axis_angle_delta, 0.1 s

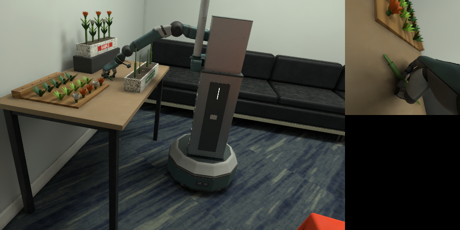R -93 760 757, 27 19 -95, -57 82 0, 2, tips 18 33 105, 19 58 106, 6 43 71. Base. Camera -1659 235 1281, 90 3 -43, 8 -99 11

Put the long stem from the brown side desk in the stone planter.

position: 0.0 -0.1 -0.1; rotation: -0.35 0.54 -0.77 7.2; gripper: 0.5; thumb: 0.0 -0.1 0.1; index: -0.1 0.4 0.2; middle: 0.0 0.0 0.2
base: 0.0 0.0 0.0
